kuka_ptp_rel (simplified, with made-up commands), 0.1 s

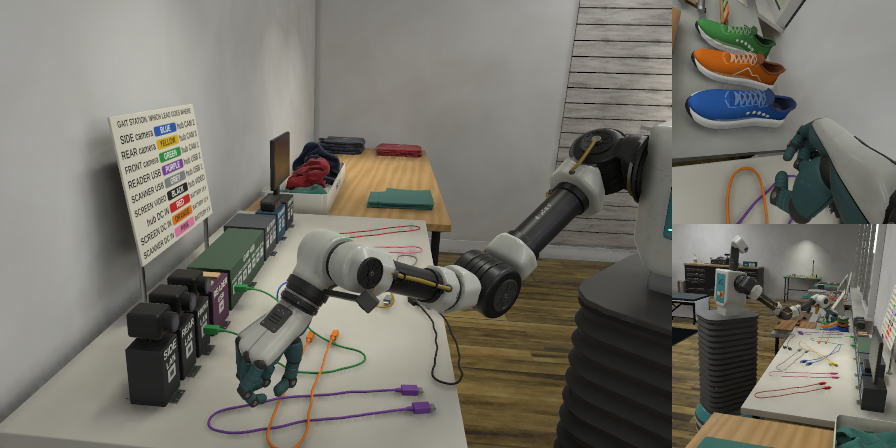R joints 53 11 65 11 -73 -10, 695 -324 871, 6 -7 -100, 100 8 5, 6, tips 18 32 106, 18 62 108, 6 44 74, -10 40 66, -22 39 60. Torso joints 284. Base. Camera 1058 214 1325, -64 -71 -28, -75 66 2

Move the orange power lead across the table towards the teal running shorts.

PTP_REL {A1 0.10, A2 -0.50, A3 -1.84, A4 -1.56, A5 0.97, A6 3.30}
GRIP(6.4)
